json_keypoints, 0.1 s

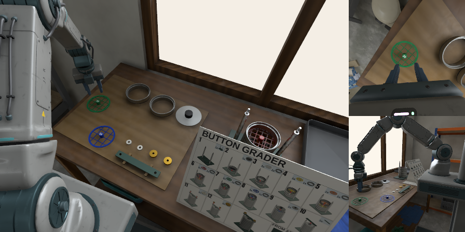R 558 287 103, 0 0 -100, 62 -78 0, 40. Base. Camera 59 -264 753, 59 21 -78, 35 -94 2
{"arm": {"points": [558.4, 286.9, 222.7, 539.7, 310.5, 102.7, 577.1, 263.5, 102.7]}, "base": [0.0, 0.0, 0.000]}

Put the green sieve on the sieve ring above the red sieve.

{"arm": {"points": [558.1, 301.3, 206.5, 539.8, 325.3, 86.5, 576.5, 277.6, 86.5]}, "base": [0.2, 0.0, 0.000]}
